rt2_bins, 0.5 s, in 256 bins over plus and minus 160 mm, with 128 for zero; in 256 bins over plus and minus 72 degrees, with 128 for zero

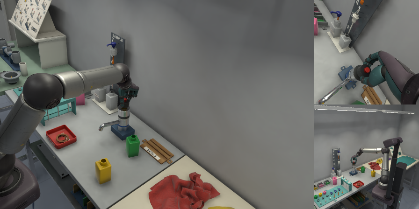R 616 -85 195, -1 1 -100, 96 28 0, 35, tips 15 20 124, 25 71 126, 6 70 125, -10 43 56, -22 42 51. Base. Camera -160 -702 857, 72 41 -55, 56 -82 13

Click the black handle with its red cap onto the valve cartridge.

0 128 128 126 128 128 128 200 129 134 125 127 125 127 128 125 127 128 128 128 128 128 128 128 128 128
